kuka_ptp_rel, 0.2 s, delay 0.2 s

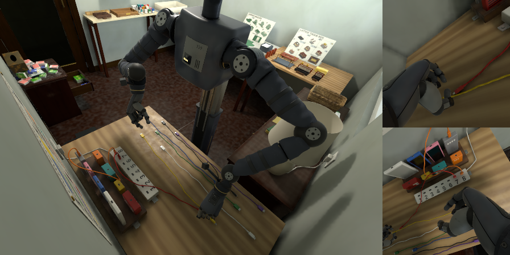R joints 32 30 -52 129 40 -91 132, 397 0 261, -6 80 -60, 57 -47 -68, 15, tips 15 26 124, 15 68 125, 7 44 75, -10 40 67, -22 39 60. L joints 13 74 -63 103 2 -33 88, 397 411 45, 0 0 -100, -99 -14 0, 7, tips 18 -31 107, 18 -63 108, 6 -43 74, -10 -40 66, -21 -39 60. Torso joints 886. Base. Camera 708 497 856, -56 -42 -72, -69 71 12

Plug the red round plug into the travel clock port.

R: PTP_REL {A1 0.12, A2 -0.11, A3 -0.01, A4 0.04, A5 0.03, A6 -0.19, A7 0.09}
R: GRIP(14.6)
L: PTP_REL {A1 0.73, A2 -0.66, A3 -1.61, A4 -1.23, A5 -1.22, A6 -1.26, A7 3.14}
L: GRIP(6.9)
